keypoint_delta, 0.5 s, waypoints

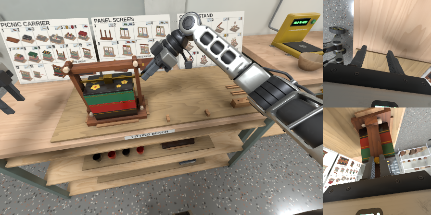R -59 269 422, -70 70 -12, 18 1 -98, 14. L -488 314 319, 0 100 0, -17 0 98, 52. Base. Head -10 46. Camera 447, 0 72 69, 100 0 0

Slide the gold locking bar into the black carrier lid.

R496500501497500512503499483 L500500500 B500500500 E500500
